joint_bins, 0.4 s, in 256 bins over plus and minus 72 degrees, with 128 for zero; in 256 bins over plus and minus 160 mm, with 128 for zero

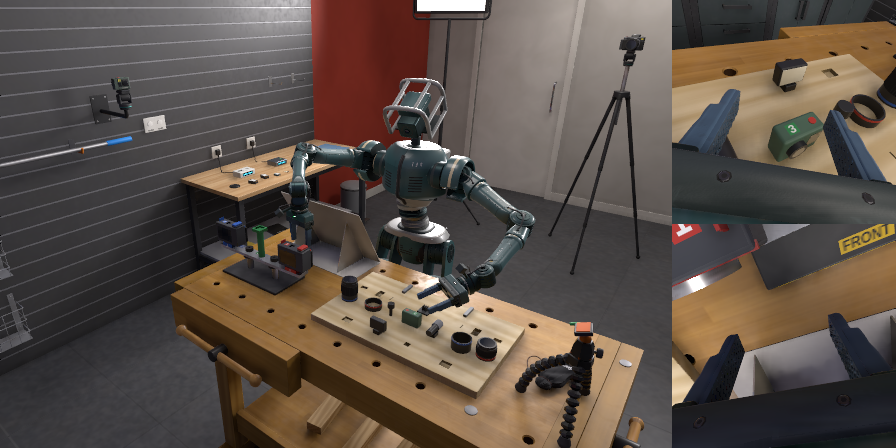R joints 105 29 -113 74 -72 80 49, 558 -187 158, -1 0 -100, -14 -99 0, 76. L joints 48 67 -61 74 -23 32 -89, 603 383 120, 75 -58 -31, -62 -79 0, 76. Torso joints 475. Base. Camera 1804 965 969, -72 -57 -40, -61 79 -1

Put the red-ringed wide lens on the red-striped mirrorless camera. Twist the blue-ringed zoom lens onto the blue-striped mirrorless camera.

128 128 128 128 128 128 128 177 128 128 128 128 128 128 128 176 128 130 182 132
